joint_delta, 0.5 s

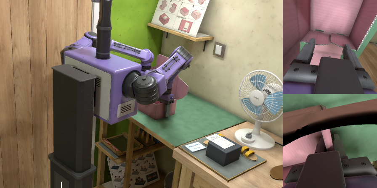R joints 111 -3 36 76 -33 -66 81, 521 -47 25, -1 -14 -99, -14 -98 15, 23. L joints 98 35 72 86 -55 -92 -23, 557 164 101, 0 -1 -100, -99 15 -1, 76. Torso joints 816. Base. Camera -941 -1041 864, 72 58 -38, 66 -75 10

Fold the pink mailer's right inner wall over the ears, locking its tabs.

R458484493456494486496496 L486495497485491509488499 T497
